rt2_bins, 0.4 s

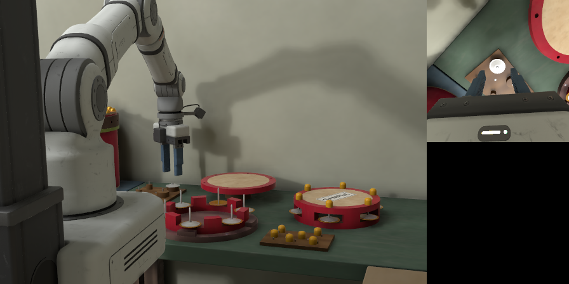R 765 74 67, 0 0 -100, -64 -76 0, 50. Base. Camera -736 -436 397, 95 25 -16, 25 -97 -2

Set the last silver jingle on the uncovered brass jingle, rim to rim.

0 129 129 126 128 128 128 139 128 128 128
